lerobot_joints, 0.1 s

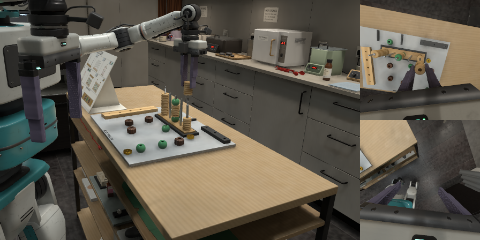R joints 130 52 -96 123 -56 97 -108, 318 -195 274, 0 0 -100, 0 -100 0, 128. L joints 94 66 -73 79 -92 111 -112, 469 476 216, 0 0 -100, 83 -56 0, 34. Torso joints 388. Base. Camera 655 -749 493, -16 93 -32, 98 18 3
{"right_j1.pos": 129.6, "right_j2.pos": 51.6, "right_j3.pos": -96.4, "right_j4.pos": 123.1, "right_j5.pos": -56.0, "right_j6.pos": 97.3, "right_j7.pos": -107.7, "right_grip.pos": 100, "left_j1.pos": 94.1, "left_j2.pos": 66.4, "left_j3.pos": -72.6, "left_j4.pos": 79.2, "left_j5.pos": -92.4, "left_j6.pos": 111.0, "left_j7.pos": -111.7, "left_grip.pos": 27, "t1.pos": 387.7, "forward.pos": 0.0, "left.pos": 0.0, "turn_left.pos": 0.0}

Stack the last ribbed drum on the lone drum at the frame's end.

{"right_j1.pos": 129.6, "right_j2.pos": 51.6, "right_j3.pos": -96.4, "right_j4.pos": 123.0, "right_j5.pos": -56.0, "right_j6.pos": 97.3, "right_j7.pos": -107.7, "right_grip.pos": 100, "left_j1.pos": 92.6, "left_j2.pos": 67.0, "left_j3.pos": -72.9, "left_j4.pos": 80.0, "left_j5.pos": -92.4, "left_j6.pos": 109.3, "left_j7.pos": -111.5, "left_grip.pos": 0, "t1.pos": 387.7, "forward.pos": -0.1, "left.pos": 0.0, "turn_left.pos": 0.0}
